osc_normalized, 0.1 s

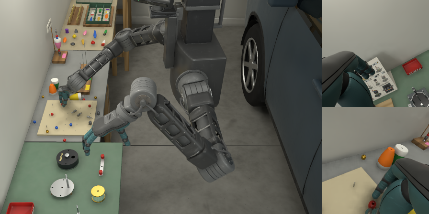R 613 -318 27, 21 9 -97, 40 -92 0, 11, tips 15 29 124, 15 65 125, 6 43 74, -10 40 66. L 382 529 552, 0 0 -100, -100 0 0, 96, tips 15 12 123, 21 -106 124, 4 -106 125, -13 -107 122. Base. Camera 375 1339 1389, -14 -75 -65, -99 15 4

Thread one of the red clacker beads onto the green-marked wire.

[0.000, 0.000, 0.000, 0.000, 0.000, 0.000, 0.76, 0.000, 0.000, 0.000, 0.000, 0.000, 0.000, 0.000, 0.000, 0.000, 0.000, 0.000, 0.000, 0.000, 0.000, 0.000, 0.000, 0.000, 0.000, -1.00, 0.000, 0.000, 0.000, 0.000, 0.000, 0.000, 0.000, 0.000, 0.000, 0.000, 0.000, 0.000, 0.000, 0.000, 0.000]
